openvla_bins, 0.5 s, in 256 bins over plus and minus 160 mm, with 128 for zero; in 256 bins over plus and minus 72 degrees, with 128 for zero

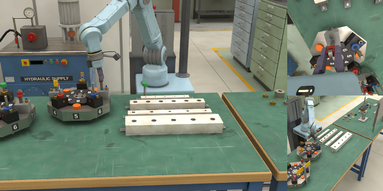R -185 -78 1399, 18 90 40, 6 39 -92, 19. Base. Camera 655, 0 -92 -40

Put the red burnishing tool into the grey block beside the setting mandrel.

128 137 133 128 128 128 31 128 128 128
